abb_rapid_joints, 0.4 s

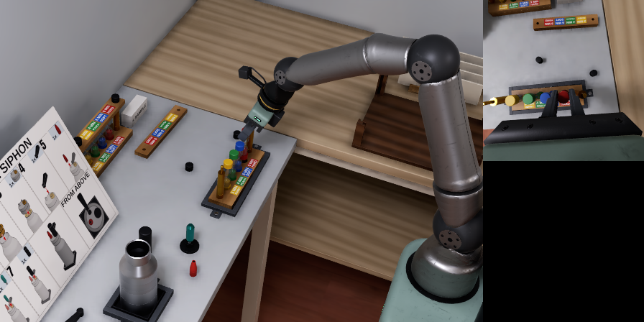R joints 14 18 -2 109 14 30 -26, 578 -131 108, 41 0 -91, -2 -100 0, 21. Torso joints 482. Camera 126 1301 1354, 23 -71 -67, -93 -37 8
MoveAbsJ [14.5,18.5,-2.1,108.9,14.2,30.1,-26.2], vmax, fine, tool0;
g_MoveTo 21.0;
Set_torso [481.6];

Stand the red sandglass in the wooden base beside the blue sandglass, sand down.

MoveAbsJ [14.6,18.9,-1.9,109.3,14.4,29.4,-26.5], vmax, fine, tool0;
g_MoveTo 16.0;
